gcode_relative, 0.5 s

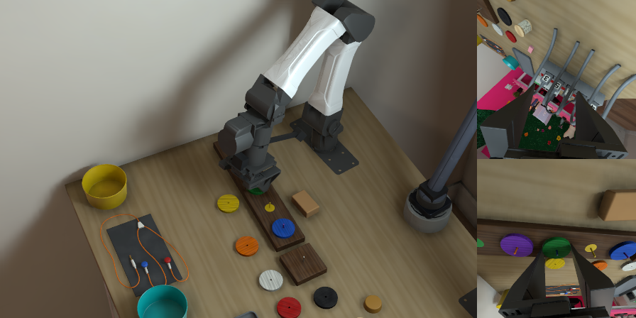R 277 -265 35, 24 5 -97, -18 98 0, 49. L 302 336 143, 58 -41 -71, 14 90 -41, 75. Camera 939 675 1433, -36 -55 -75, -84 55 0

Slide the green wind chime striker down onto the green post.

T1 G91 G1 X-0.6 Y-8.1 Z26.0 A0.1 B0.0 C-1.6 S38.8
